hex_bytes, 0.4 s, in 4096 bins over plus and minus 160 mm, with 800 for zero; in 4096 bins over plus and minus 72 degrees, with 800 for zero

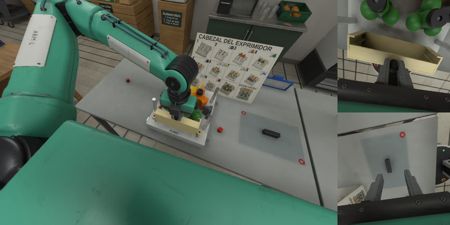R 554 320 171, 0 100 0, -38 0 -93, 44. L 31 405 241, 0 100 0, 95 0 -32, 17. Base. Camera 1387, 0 84 54, 100 0 0

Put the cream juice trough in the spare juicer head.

80080080080080080099B7FC80796A800800800FF5800800800
